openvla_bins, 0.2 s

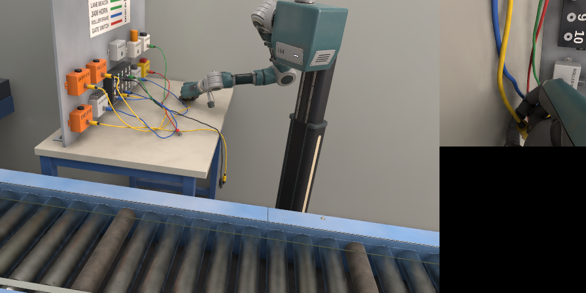R -158 -226 1904, -18 25 95, -98 0 -19, 0, tips 18 42 107, 19 51 108, 7 46 62, -10 43 55, -22 42 51. Base. Camera 1486, 9 -90 -43

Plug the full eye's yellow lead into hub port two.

127 128 128 128 128 128 0 128 128 128 128 128 128 128 128 128 128 128 128 128 128 128 128 128 128
